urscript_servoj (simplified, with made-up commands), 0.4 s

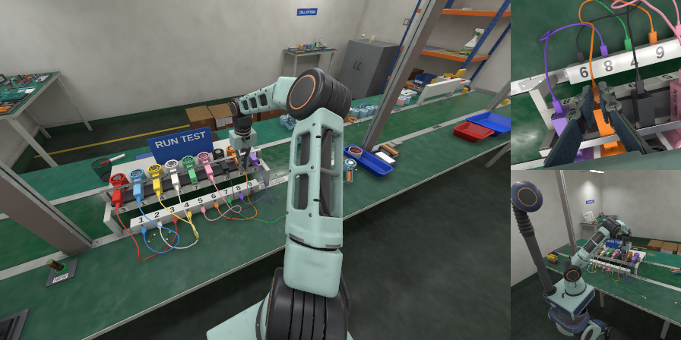R joints 38 48 41 82 -32 62 8, 594 -124 159, 2 2 -100, 0 100 2, 11. Torso joints 324. Base. Camera -6 100 717, 67 -32 -67, -43 -90 0
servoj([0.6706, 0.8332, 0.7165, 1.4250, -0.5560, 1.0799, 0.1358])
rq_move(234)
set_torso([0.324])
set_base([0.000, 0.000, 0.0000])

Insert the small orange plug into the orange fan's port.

servoj([0.6445, 0.8621, 0.7076, 1.3694, -0.5618, 1.0918, 0.1319])
rq_move(255)
